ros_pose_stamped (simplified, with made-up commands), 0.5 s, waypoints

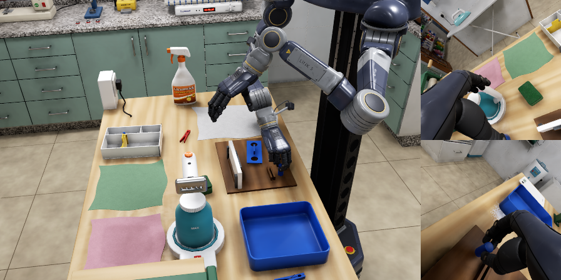R 339 79 55, 2 8 -100, 29 95 8, 10, tips 15 34 124, 24 60 125, 6 58 125, -9 41 58, -21 40 52. L 516 31 322, 0 1 -100, -90 43 1, 96, tips 15 12 123, 21 -106 124, 4 -106 125, -13 -107 122, -28 -104 102. Base. Camera 1206 806 936, -51 -65 -57, -77 64 -4
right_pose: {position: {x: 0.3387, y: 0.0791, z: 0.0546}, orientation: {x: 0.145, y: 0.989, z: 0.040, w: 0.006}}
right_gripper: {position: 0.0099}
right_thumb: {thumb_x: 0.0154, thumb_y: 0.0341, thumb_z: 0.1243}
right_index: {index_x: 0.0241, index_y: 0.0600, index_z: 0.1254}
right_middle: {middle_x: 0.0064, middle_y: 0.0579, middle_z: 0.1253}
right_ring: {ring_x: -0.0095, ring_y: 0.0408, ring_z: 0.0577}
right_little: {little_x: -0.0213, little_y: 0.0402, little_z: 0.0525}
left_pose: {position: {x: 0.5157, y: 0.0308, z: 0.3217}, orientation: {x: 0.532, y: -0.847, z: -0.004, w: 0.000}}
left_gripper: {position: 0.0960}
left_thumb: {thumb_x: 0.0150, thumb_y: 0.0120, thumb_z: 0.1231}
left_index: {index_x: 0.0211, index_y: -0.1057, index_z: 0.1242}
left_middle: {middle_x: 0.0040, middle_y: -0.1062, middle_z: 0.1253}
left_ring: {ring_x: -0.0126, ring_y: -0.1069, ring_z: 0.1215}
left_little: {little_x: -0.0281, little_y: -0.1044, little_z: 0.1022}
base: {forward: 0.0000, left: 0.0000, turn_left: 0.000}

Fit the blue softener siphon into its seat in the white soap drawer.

right_pose: {position: {x: 0.3622, y: 0.0330, z: 0.1249}, orientation: {x: 0.194, y: 0.980, z: 0.039, w: 0.008}}
right_gripper: {position: 0.0000}
right_thumb: {thumb_x: 0.0162, thumb_y: 0.0473, thumb_z: 0.1203}
right_index: {index_x: 0.0227, index_y: 0.0534, index_z: 0.1234}
right_middle: {middle_x: 0.0060, middle_y: 0.0510, middle_z: 0.1224}
right_ring: {ring_x: -0.0105, ring_y: 0.0418, ring_z: 0.0567}
right_little: {little_x: -0.0216, little_y: 0.0421, little_z: 0.0507}
left_pose: {position: {x: 0.5157, y: 0.0309, z: 0.3217}, orientation: {x: 0.532, y: -0.847, z: -0.004, w: 0.000}}
